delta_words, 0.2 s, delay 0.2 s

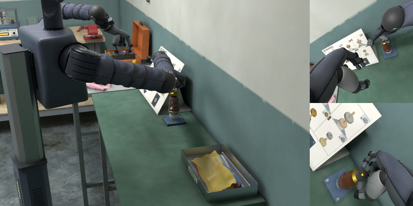R 81 682 1831, 0 100 1, 73 -1 68, 21, tips 14 22 106, 20 72 107, 6 44 75, -10 40 67, -21 39 60. L -163 480 1829, 2 100 -4, -86 0 -52, 33, tips 16 -22 125, 24 -71 126, 6 -71 126, -10 -40 66, -22 -39 59. Base. Camera 843, -1 37 93, 100 2 0

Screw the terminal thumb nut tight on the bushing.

R right 0 close 11t488509500i511491500m500500499r500500499l500500500 L right 0 open 1t500500500i500499500m500500500r500500500l500500500 B500500500
